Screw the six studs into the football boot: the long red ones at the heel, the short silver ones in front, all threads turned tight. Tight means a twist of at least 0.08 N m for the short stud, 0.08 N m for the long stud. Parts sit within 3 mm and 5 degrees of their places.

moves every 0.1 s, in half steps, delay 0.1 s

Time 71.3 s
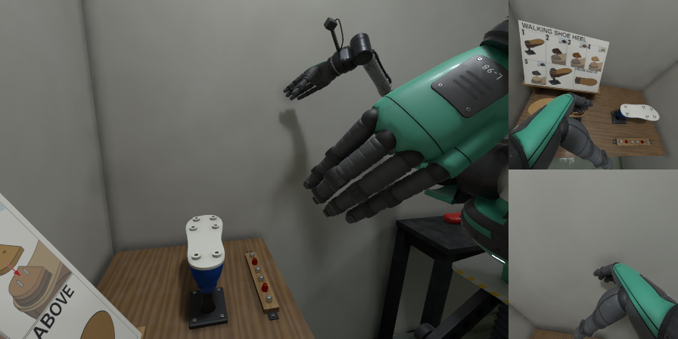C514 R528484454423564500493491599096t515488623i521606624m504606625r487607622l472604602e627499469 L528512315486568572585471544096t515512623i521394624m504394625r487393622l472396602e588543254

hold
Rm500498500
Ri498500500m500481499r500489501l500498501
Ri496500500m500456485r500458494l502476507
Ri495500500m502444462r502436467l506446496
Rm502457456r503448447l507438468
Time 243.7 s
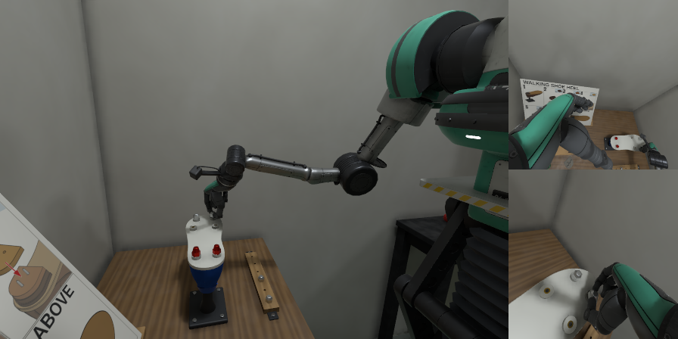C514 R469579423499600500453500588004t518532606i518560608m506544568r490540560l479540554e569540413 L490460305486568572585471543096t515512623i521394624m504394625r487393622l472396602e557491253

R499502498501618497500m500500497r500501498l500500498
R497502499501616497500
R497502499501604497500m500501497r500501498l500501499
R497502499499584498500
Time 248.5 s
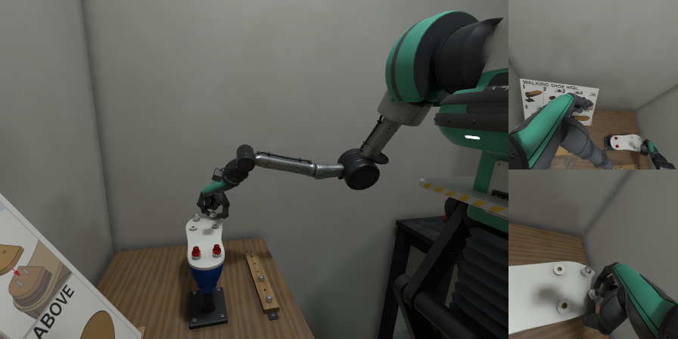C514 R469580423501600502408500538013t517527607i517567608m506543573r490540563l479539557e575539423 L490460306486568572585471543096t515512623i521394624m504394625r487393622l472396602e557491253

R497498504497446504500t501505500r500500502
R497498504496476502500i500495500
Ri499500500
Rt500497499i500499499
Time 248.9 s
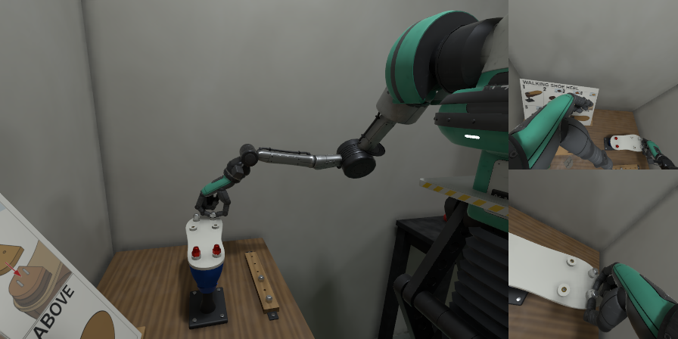C514 R469580423500600501400500506005t518532607i518562608m506543574r490540566l478539560e577534434 L490460306486568572585471543096t515512623i521394624m504394625r487393622l472396602e557491253

Rt500501498i501497498m500500498r500500498l501500498
R501500502500514500500t500504497i501493497m500500497r500500497
R501500502500540500500t500506498i501493497m500500497r500500497l501500497
R502500499500570500500t500506498i501492497m500500497r500500497l501500497
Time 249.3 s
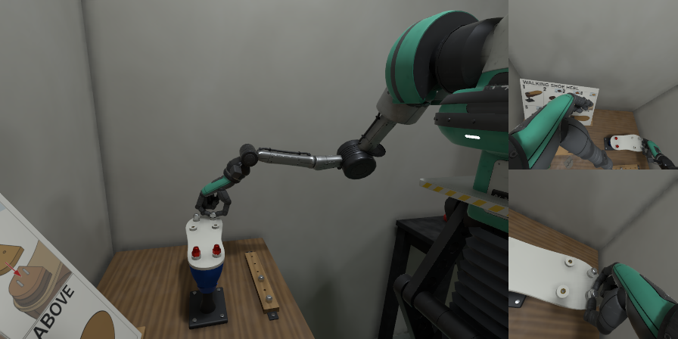C514 R469580423500600501401500514005t518532605i518561607m506543572r490540564l479539558e577534433 L490460306486568572585471543096t515512623i521394624m504394625r487393622l472396602e557491253

R504500498502596499500m500500497r500500497
R504500498502610499500t500507498m500500497r500500497l500500498
R502500499502616499500m500500497r500500497l500500498
R501502497502618499500m500500497l500500498
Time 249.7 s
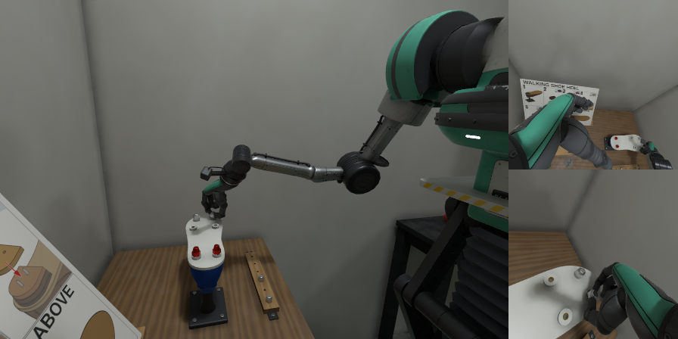C514 R469580423500600500435500576004t518532606i518560608m507543568r490540561l479539555e572540417 L490460306486568572585471543096t515512623i521394624m504394625r487393622l472396602e557491253

R501502497502616499500m500500497r500501497l500501498
R499502498502616499500
R497502499501616497500m500501498l500501498
R497500499499604498500
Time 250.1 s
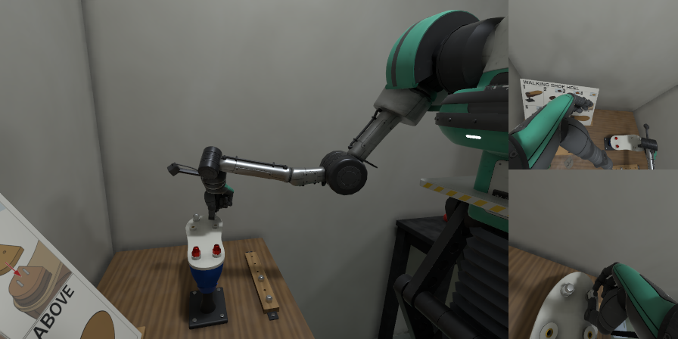C514 R469580423499600501516499599004t517532606i518560608m507543565r490541558l479540553e555536399 L490460305486568572585471543096t515512623i521394624m504394625r487393622l472396602e557491253

R497500499500584500500t502507497m500501498r500501499l500501499
R498500501500556500500t501503498i501496498m500500499
R498500501499524498500t500499500i500499500m500499501r500500501l500500501
R499500503499492498500i500501500r500499501
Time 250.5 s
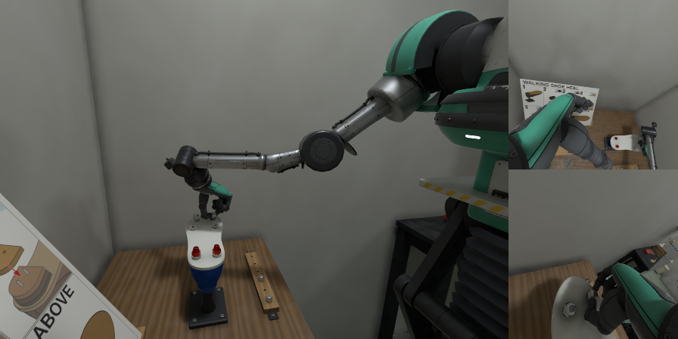C514 R469580423499600502564499577005t517533606i518561608m507544563r490542557l478541551e538522394 L490460306486568572585471543096t515512623i521394624m504394625r487393622l472396602e557491253

R499500503498462501500t500498501i500502500
R499502503498432501500t500497501i500503500e564564514
R502502504500408500500t500497500i500503500
R502500504500392500500t500496500i500503500e596570550
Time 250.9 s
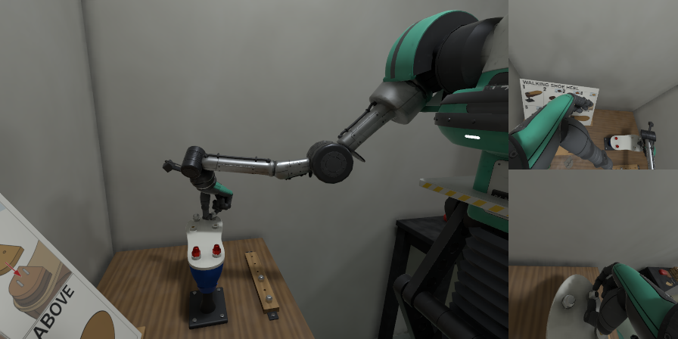C514 R469580423499600501533499594008t517530607i518563608m507543565r490541558l478541552e545528395 L490460306486568572585471543096t515512623i521394624m504394625r487393622l472396602e557491253

R502498504500388500500t500498499e596554572
R501500502500386500500
R501500502498386501500i499501500m500500504r500500503l500500502
R499500503498386501500m500500506r500500504l500500503e573500594
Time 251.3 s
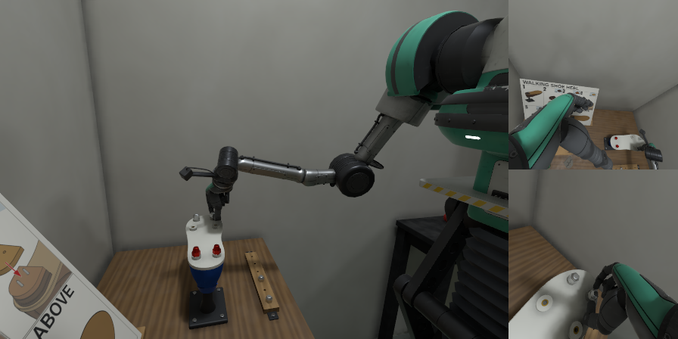C514 R469580423500600501452499587012t517527606i518566608m507543565r490540558l478541553e564540408 L490460306486568572585471543096t515512623i521394624m504394625r487393622l472396602e557491253

R497498504498386501500m500500506r500499504l500499503
R496498502498398501500t500501500i500498499m500500506r500500506l501499505
R497498504496420502500t501504499i501496498m500500503r500500503l501499503
R497496504496448502500t501505500i501495500m500501503r500500503l501499503
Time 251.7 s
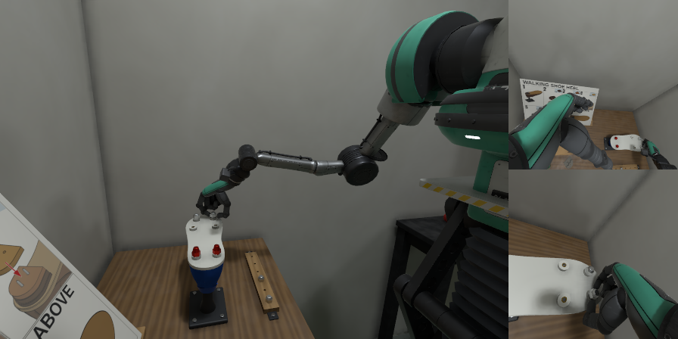C514 R469580423501600502404500527011t517527606i517565608m507543573r491540564l479539557e576537427 L490460306486568572585471543096t515512623i521394624m504394625r487393622l472396602e557491253

Ri500496501
R499498503i499501501
Rt500502501
R501500502498514501500t500498500i501498499
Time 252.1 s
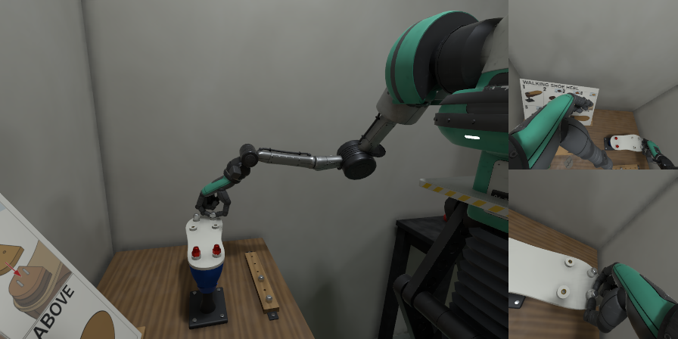C514 R469580423500600501401500512006t518532606i518563608m507544574r491540566l479539559e577535433 L490460306486568572585471543096t515512623i521394624m504394625r487393622l472396602e557491253

R501500502500538500500t500501499i501494498m500500498r499501498l500501499
R500500500500566500500t500504497i501491496m500500497r500500497l500500497
R501500497500592500500t500506497i501491496m500500497r500500497l501500497
R503500496502610499500t501506498m500500497r500500497l501500497e453520409
